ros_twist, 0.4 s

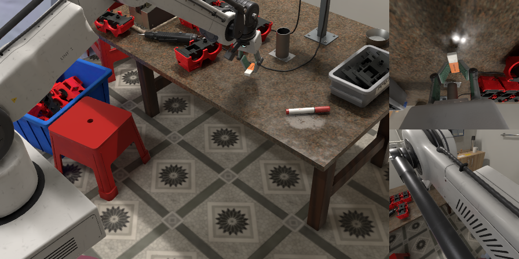R 927 95 609, 25 7 -97, -28 96 0, 22. Camera -95 -805 1571, 47 57 -67, 72 -69 -7

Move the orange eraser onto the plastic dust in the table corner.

twist: {linear: {x: -0.041, y: -0.171, z: 0.006}, angular: {x: 0.00, y: 0.00, z: -0.57}}
gripper: {position: 0.000}
